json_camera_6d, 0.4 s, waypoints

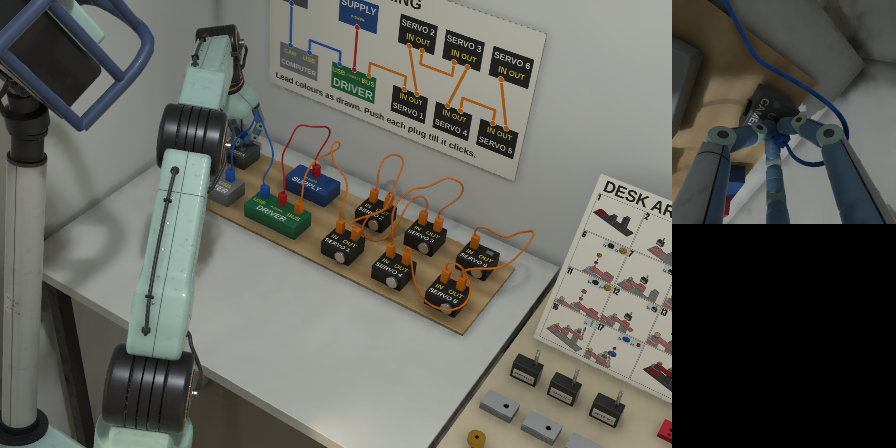R -189 -183 1912, 10 57 81, 49 -74 46, 15, tips 0 -18 145, 12 -6 142, -13 -8 142. Base. Camera 1152, 5 -77 -64
{"arm": {"position": [-0.189, -0.183, 1.912], "rotation": [-0.863, -0.354, 0.361, 0.495, -0.739, 0.457], "gripper": 0.015, "thumb": [0.000, -0.018, 0.145], "index": [0.012, -0.006, 0.142], "middle": [-0.013, -0.008, 0.142]}, "base": [0.000, 0.000, 0.000]}

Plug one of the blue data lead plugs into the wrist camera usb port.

{"arm": {"position": [-0.188, -0.181, 1.916], "rotation": [-0.862, -0.358, 0.359, 0.506, -0.643, 0.574], "gripper": 0.029, "thumb": [0.000, -0.018, 0.145], "index": [-0.021, -0.012, 0.118], "middle": [0.023, -0.012, 0.118]}, "base": [0.000, 0.000, 0.000]}
